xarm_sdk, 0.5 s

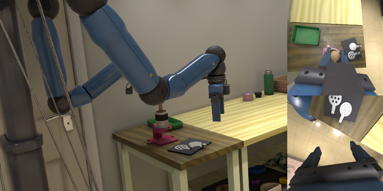R 583 -122 157, 0 0 -100, 75 66 -1, 94. L 506 158 194, 56 -7 -82, -13 -99 0, 30. Base. Camera -313 -1189 553, 47 86 -21, 86 -50 -10
right.set_servo_cartesian([583.5, -122.4, 156.9, -179.7, -0.1, 131.4])
right.set_gripper_position(850)
left.set_servo_cartesian([506.0, 157.9, 194.1, 179.8, -34.6, -7.2])
left.set_gripper_position(271)
base.move(0.0, 0.0, 0.0)

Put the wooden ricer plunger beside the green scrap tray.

right.set_servo_cartesian([578.2, -103.2, 158.4, -180.0, 0.3, 111.5])
left.set_servo_cartesian([501.5, 206.2, 266.9, 180.2, -34.5, -3.1])
left.set_gripper_position(0)
base.move(0.1, 0.0, 0.0)
